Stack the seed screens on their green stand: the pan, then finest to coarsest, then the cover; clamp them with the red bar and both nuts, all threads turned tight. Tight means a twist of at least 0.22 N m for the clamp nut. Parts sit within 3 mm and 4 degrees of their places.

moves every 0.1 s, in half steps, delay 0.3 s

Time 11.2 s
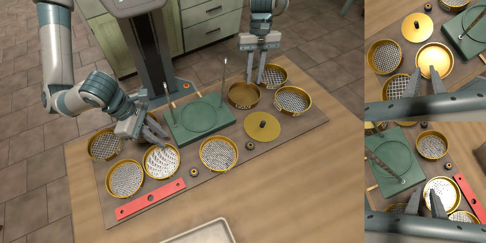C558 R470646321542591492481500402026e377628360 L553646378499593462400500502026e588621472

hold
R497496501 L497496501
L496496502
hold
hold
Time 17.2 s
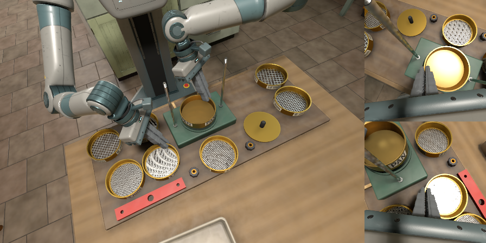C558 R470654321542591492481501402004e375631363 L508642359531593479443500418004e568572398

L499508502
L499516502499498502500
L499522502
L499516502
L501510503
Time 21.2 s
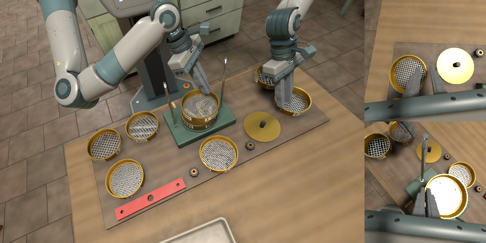C558 R508632359539590482457500410004e409607348 L575647352523592467418500442026e602565445

R496498502
hold
hold
hold
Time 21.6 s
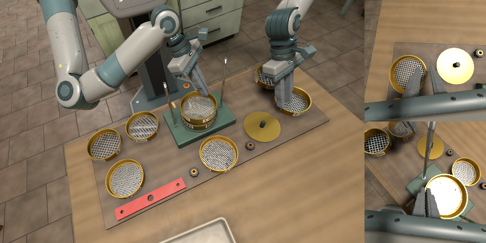C558 R507636361538591482456500410004e408609349 L575647352523591467418500442026e602565445

hold
L496496499
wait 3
R498506499500502500500 L496518502499500497500
R497516498503502499500 L496538502
R497520498 L496544502
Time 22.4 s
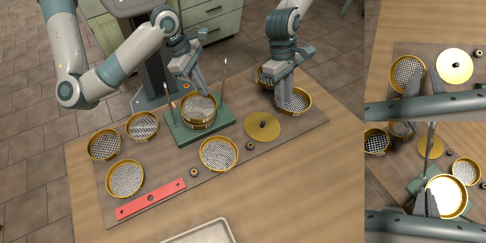C558 R507636361538591482456500410004e408609349 L575647351523591467418500442026e602565444

R496516499 L499532502
R496508502 L498516503
hold
hold
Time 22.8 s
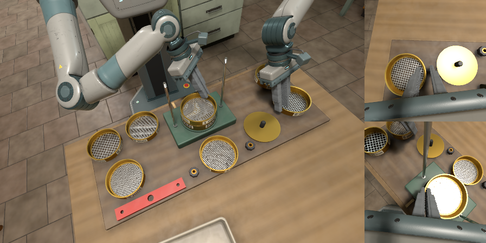C558 R507639360538591483455502411004e407611349 L574653351524591467418500442026e601567443

hold
hold
R498500499500500500522 L497498501500500500474
hold
hold
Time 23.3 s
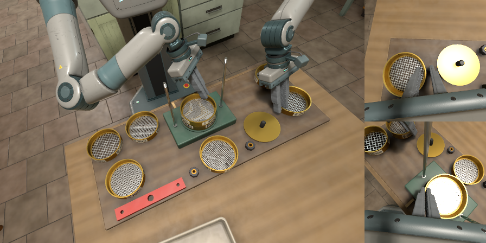C558 R507640360539591483455502411004e406612350 L574654352524591467418500442026e601569443

hold
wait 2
R496478502
R492462502
R462456499500504500500e481472481
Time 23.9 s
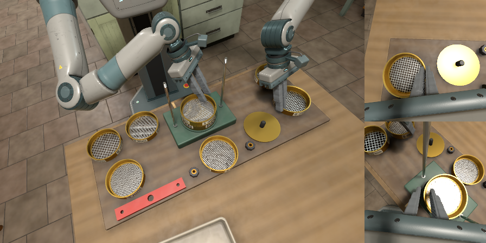C558 R507640360538591483455502411026e406612350 L574654352524591467418500442004e601569443

R428466496501508503500e448462471
R397478493501512503500e416468472
R385492490501512503500e399466475
R381510489501512503500e383472481
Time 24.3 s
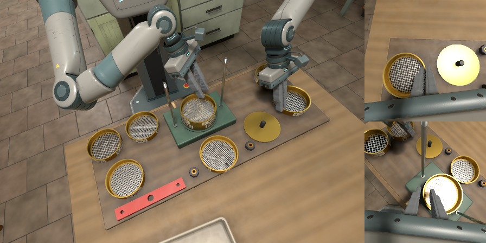C558 R504635360538591482454502411026e406609348 L574654352524591466418500442004e601569443

R380524486501514503500e380484494
R383538486501514503500
R389548483501514503500
R399548482501512503500
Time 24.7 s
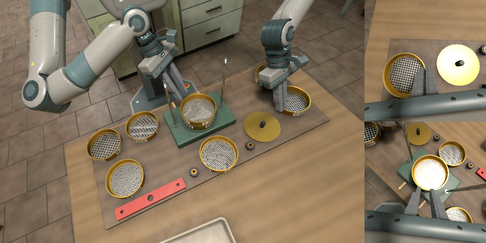C558 R484634358536591479447501415026e389603343 L574654351524591467418500442004e601569443

R413544484501510503500
R431534489501508503500
R451526492499506502500
R472516496
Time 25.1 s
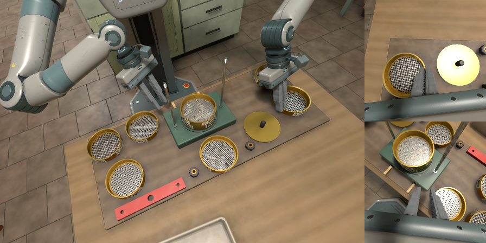C558 R465642355533592477440501420026e368605346 L574654352524591467418500442004e601569444

R488508500500502500500
hold
hold
hold
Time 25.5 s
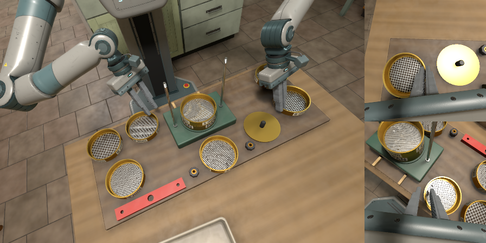C558 R457647353531592475438500422026e357607350 L574654352524591467418500442004e601569444

R499518502
R500536500
R497542501
R497532501
R499518502
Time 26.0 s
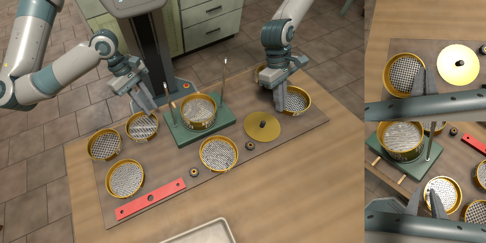C558 R457648353531592476438500422026e356607351 L574654352524591467418500442004e601569444

hold
hold
hold
R497498501499500502474
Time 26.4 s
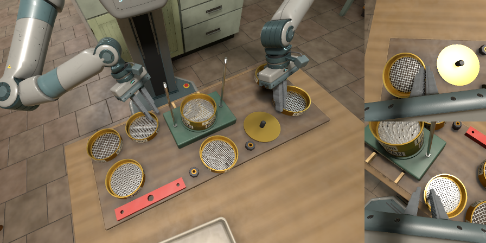C558 R457654353531592476438500422026e355611353 L574654351524591467418500442004e601569444

hold
R499498502
hold
hold
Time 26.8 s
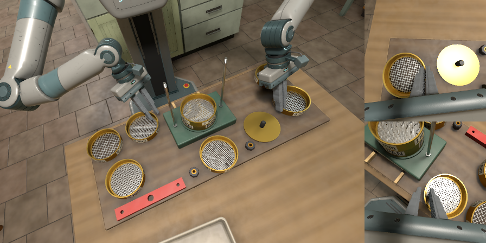C558 R457654353531592475438500422008e355611353 L574654351524591467418500442004e601569444

hold
R499478502
R499456502
R504428505500498500500e519460472
R510410514e534448462
R524398525500496500500e558448459
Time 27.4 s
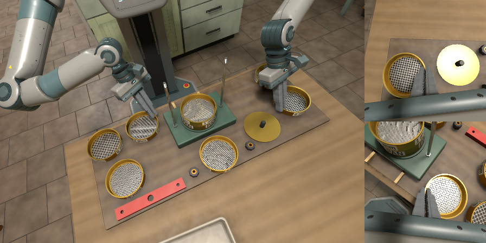C558 R457654353530592475438500422005e356610353 L574654351524591467418500442004e601569444

R539400540500496500500e581434453
R557416559500496500500e600416446
R571434570500496500500e616406449
R585458575500496500500e629408460
